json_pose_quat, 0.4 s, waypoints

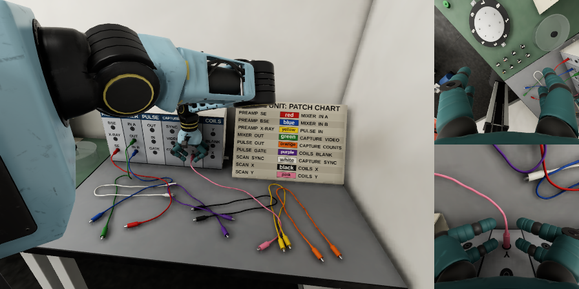R 396 -467 65, 0 0 -100, 57 82 0, 26, tips 19 -21 109, 19 21 109, -19 21 109, -19 -21 109. L 547 106 361, 0 0 -100, 29 -96 0, 112, tips 19 66 131, 19 -66 131, -19 -66 131, -19 66 131. Base. Camera -256 -199 520, 76 -44 -48, -49 -87 3
{"right": {"position": [0.396, -0.467, 0.065], "rotation": [0.001, -0.297, -0.955, 0.002], "gripper": 0.026, "thumb": [0.019, -0.021, 0.109], "index": [0.019, 0.021, 0.109], "middle": [-0.019, 0.021, 0.109], "ring": [-0.019, -0.021, 0.109]}, "left": {"position": [0.547, 0.106, 0.361], "rotation": [0.000, -0.989, -0.148, 0.002], "gripper": 0.112, "thumb": [0.019, 0.066, 0.131], "index": [0.019, -0.066, 0.131], "middle": [-0.019, -0.066, 0.131], "ring": [-0.019, 0.066, 0.131]}, "base": [0.000, 0.000, 0.000]}

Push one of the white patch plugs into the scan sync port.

{"right": {"position": [0.372, -0.435, 0.076], "rotation": [-0.001, -0.036, -0.999, 0.003], "gripper": 0.027, "thumb": [0.019, -0.022, 0.109], "middle": [-0.019, 0.021, 0.110]}}
